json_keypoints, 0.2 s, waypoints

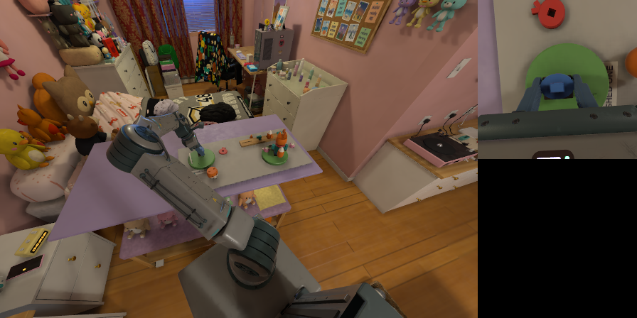R 621 -99 69, -9 -35 -93, -97 26 0, 45. Camera -11 104 680, 55 -40 -73, -59 -81 0
{"arm": {"points": [631.8, -57.0, 181.2, 652.0, -107.4, 69.4, 589.1, -90.3, 69.3]}}

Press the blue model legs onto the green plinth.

{"arm": {"points": [631.3, -57.3, 181.1, 644.8, -105.6, 69.2, 595.7, -92.4, 69.1]}}
